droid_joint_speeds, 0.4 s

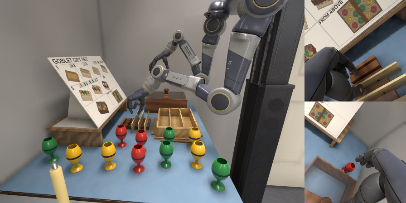R joints 28 12 -5 132 15 -108 -13, 383 -277 253, 0 0 -100, 100 0 0, 96, tips 15 -12 123, 21 106 124, 4 106 125, -13 107 122, -28 104 102. L joints -14 14 -25 86 -21 -66 42, 498 4 78, 8 0 -100, -100 0 -8, 11, tips 15 -29 124, 15 -66 126, 7 -44 74, -10 -40 66, -21 -39 60. Torso joints 684. Base. Camera 340 719 364, 9 -95 -30, -100 -9 -1

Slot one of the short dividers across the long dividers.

[0.00, 0.00, 0.00, 0.00, 0.00, 0.00, 0.00, 0.00, 0.000, 0.000, 0.000, 0.000, 0.000, 0.000, 0.000, 0.000, 0.000, 0.000, 0.000, 0.000, 0.000, 0.000, 0.000, -0.01, -0.04, 0.00, -0.15, -0.07, 0.18, 0.10, 1.00, -0.001, -0.019, 0.000, 0.002, 0.022, 0.000, 0.000, 0.000, 0.000, 0.000, 0.000, 0.000, 0.000, 0.000, 0.000, 0.000, 0.000, 0.000, 0.000]
